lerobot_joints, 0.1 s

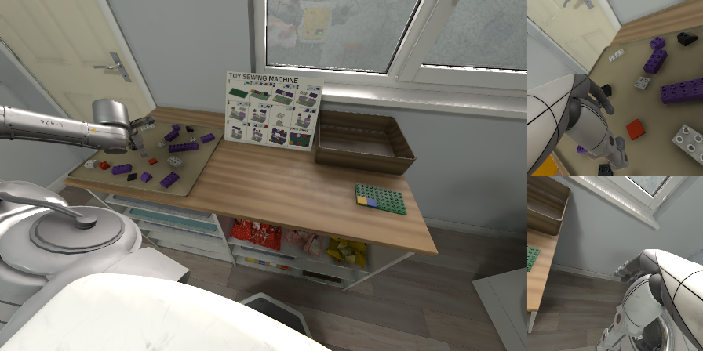R joints 36 124 -37 117 -84 48 -140, 463 -470 248, 0 0 -100, 97 -26 0, 104, tips 9 -10 133, 25 112 135, 7 113 135, -11 113 131. L joints 50 115 -88 120 46 -51 109, 425 692 73, -1 0 -100, -45 -89 1, 25, tips 15 -22 122, 17 -79 124, 7 -47 80, -10 -44 71. Torso joints 636. Base. Head 24 48. Camera 124 32 533, 61 27 -74, 41 -91 0
{"right_j1.pos": 36.1, "right_j2.pos": 124.3, "right_j3.pos": -37.4, "right_j4.pos": 117.4, "right_j5.pos": -84.2, "right_j6.pos": 48.0, "right_j7.pos": -140.4, "right_grip.pos": 100, "right_thumb_x.pos": 8.8, "right_thumb_y.pos": -10.0, "right_thumb_z.pos": 133.1, "right_index_x.pos": 24.9, "right_index_y.pos": 112.3, "right_index_z.pos": 134.9, "right_middle_x.pos": 6.5, "right_middle_y.pos": 112.7, "right_middle_z.pos": 135.3, "right_ring_x.pos": -11.4, "right_ring_y.pos": 113.1, "right_ring_z.pos": 131.3, "left_j1.pos": 49.9, "left_j2.pos": 115.0, "left_j3.pos": -88.2, "left_j4.pos": 119.5, "left_j5.pos": 46.1, "left_j6.pos": -51.3, "left_j7.pos": 109.2, "left_grip.pos": 24, "left_thumb_x.pos": 15.0, "left_thumb_y.pos": -21.7, "left_thumb_z.pos": 122.1, "left_index_x.pos": 16.8, "left_index_y.pos": -79.4, "left_index_z.pos": 123.6, "left_middle_x.pos": 6.9, "left_middle_y.pos": -46.7, "left_middle_z.pos": 80.5, "left_ring_x.pos": -10.4, "left_ring_y.pos": -43.7, "left_ring_z.pos": 71.4, "t1.pos": 636.0, "forward.pos": 0.0, "left.pos": 0.0, "turn_left.pos": 0.0, "pan.pos": 23.9, "tilt.pos": 48.0}

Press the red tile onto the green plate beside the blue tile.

{"right_j1.pos": 36.1, "right_j2.pos": 124.4, "right_j3.pos": -37.4, "right_j4.pos": 117.5, "right_j5.pos": -84.1, "right_j6.pos": 47.9, "right_j7.pos": -140.4, "right_grip.pos": 100, "right_thumb_x.pos": 8.8, "right_thumb_y.pos": -9.9, "right_thumb_z.pos": 133.1, "right_index_x.pos": 24.9, "right_index_y.pos": 112.2, "right_index_z.pos": 134.9, "right_middle_x.pos": 6.5, "right_middle_y.pos": 112.7, "right_middle_z.pos": 135.4, "right_ring_x.pos": -11.4, "right_ring_y.pos": 113.0, "right_ring_z.pos": 131.4, "left_j1.pos": 47.7, "left_j2.pos": 110.9, "left_j3.pos": -89.7, "left_j4.pos": 116.0, "left_j5.pos": 41.7, "left_j6.pos": -49.0, "left_j7.pos": 113.6, "left_grip.pos": 25, "left_thumb_x.pos": 14.7, "left_thumb_y.pos": -21.3, "left_thumb_z.pos": 122.3, "left_index_x.pos": 16.8, "left_index_y.pos": -78.7, "left_index_z.pos": 123.3, "left_middle_x.pos": 6.9, "left_middle_y.pos": -46.8, "left_middle_z.pos": 79.8, "left_ring_x.pos": -10.4, "left_ring_y.pos": -43.7, "left_ring_z.pos": 71.5, "t1.pos": 636.1, "forward.pos": 0.0, "left.pos": 0.2, "turn_left.pos": 0.0, "pan.pos": 23.9, "tilt.pos": 48.0}
